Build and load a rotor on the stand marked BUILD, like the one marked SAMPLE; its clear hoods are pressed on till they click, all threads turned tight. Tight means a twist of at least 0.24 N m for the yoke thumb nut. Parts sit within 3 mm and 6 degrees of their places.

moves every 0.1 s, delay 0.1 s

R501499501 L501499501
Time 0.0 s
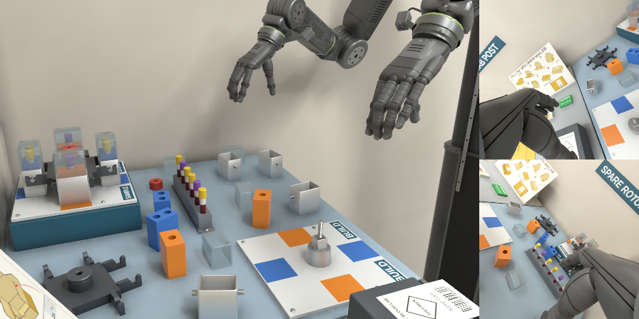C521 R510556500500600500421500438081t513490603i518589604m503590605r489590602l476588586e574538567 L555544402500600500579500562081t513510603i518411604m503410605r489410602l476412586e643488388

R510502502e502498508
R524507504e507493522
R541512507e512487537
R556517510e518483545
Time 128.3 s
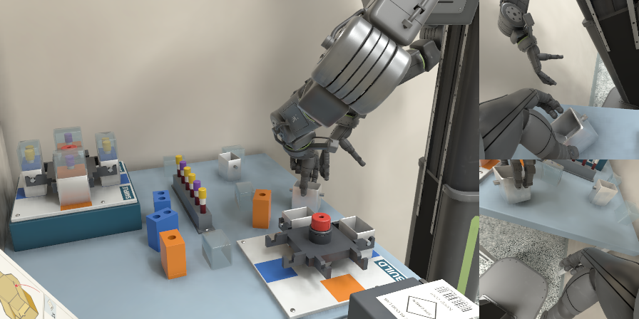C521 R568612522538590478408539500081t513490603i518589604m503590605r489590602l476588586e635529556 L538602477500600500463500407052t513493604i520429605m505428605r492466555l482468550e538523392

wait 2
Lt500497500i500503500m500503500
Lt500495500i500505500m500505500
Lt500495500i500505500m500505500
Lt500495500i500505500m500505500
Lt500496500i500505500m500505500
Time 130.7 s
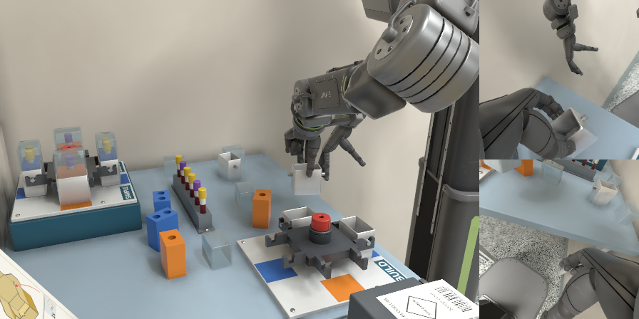C521 R568612522538590478408539500081t513490603i518589604m503590605r489590602l476588586e635529556 L535587468500600500516500401034t513485605i520438605m506438605r492466548l482465544e555518377

L492491475500476501500r499499499l500500499
L492492475500476500500
L492494475500475500500
L492495475500475500500
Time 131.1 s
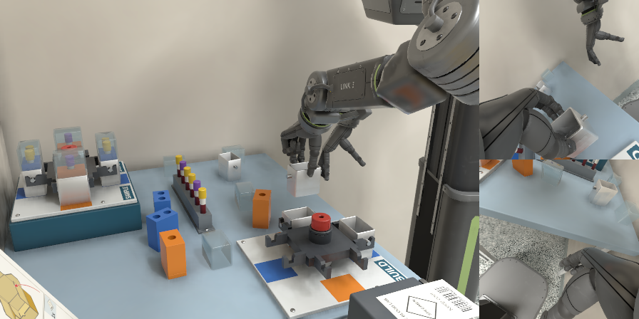C521 R568612522538590478408539500081t513490603i518589604m503590605r489590602l476588586e635529556 L532584460500600500542500409034t513485605i520438605m506438605r491465547l482465543e564514372

L492496474500475500500
L492496474500475500500
L491497474499475500500
L491498475499475501500
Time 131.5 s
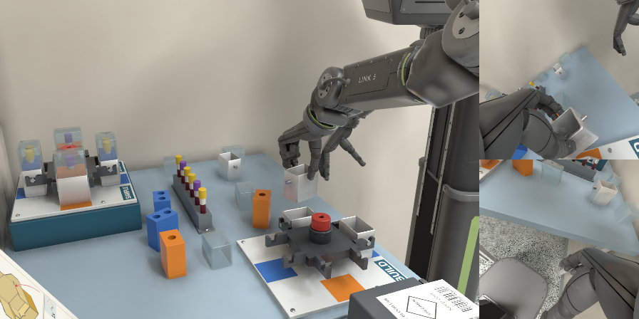C521 R568612522538590478408539500081t513490603i518589604m503590605r489590602l476588586e635529556 L529583451500600500566500425034t513485605i520438605m506438605r491464547l481465543e571510368

L491498475499475501500
L491498475500476501500
L492498474500476500500
L492499474500475500500
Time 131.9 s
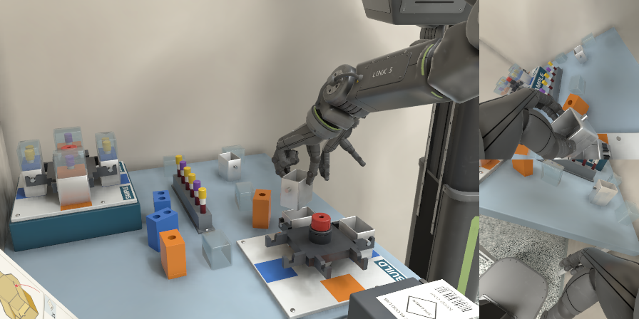C521 R568612522538590478408539500081t513490603i518589604m503590605r489590602l476588586e635529556 L526582442500600500585500447034t513485605i520438605m506438605r491464547l481465543e575507367

L491499474500475500500
L491499474499475500500e502493497
L491499474499475500500
L491499474499475500500
